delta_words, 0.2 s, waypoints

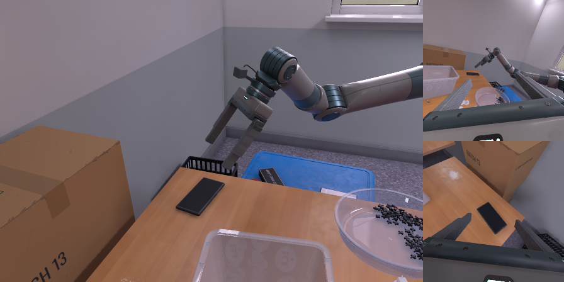R 5 413 714, -58 79 -18, -30 0 95, 128. L 467 254 296, -57 7 82, 73 -40 55, 128. Camera 545, -2 47 88, 100 4 0

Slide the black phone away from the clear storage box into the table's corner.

done
